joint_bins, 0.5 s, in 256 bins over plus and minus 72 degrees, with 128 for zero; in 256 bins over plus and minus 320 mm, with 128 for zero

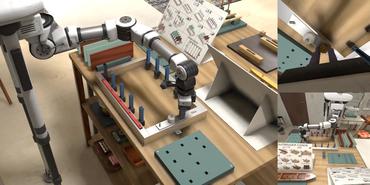R joints 12 95 96 74 84 86 128, 643 -466 70, 0 0 -100, 56 83 0, 25. Torso joints 609. Base. Camera 12 -1184 992, 38 65 -65, 86 -51 0

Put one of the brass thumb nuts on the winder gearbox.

128 127 127 128 129 129 179 1 128 128 128 128
